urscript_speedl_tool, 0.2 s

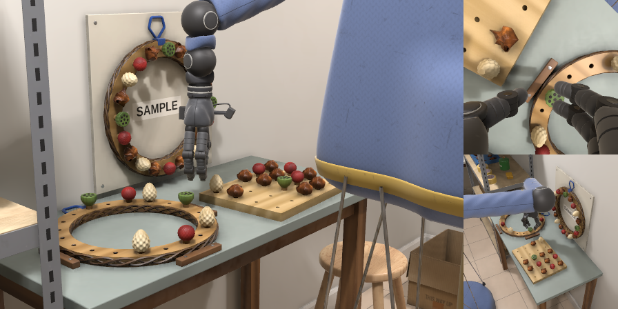R -77 436 1565, -1 100 -4, -15 -4 -99, 36, tips 0 -30 177, 15 28 178, -15 29 178. Base. Camera 546, 0 25 97, 100 0 0

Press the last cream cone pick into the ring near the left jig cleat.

speedl(in_tool([0.050, -0.241, -0.003, 0.02, -0.01, 0.43]), a=5)
rq_move(194)
set_thumb([0.000, 0.000, 0.000])
set_index([0.000, 0.000, 0.000])
set_middle([0.000, 0.000, 0.000])
set_base([0.000, 0.000, 0.00])
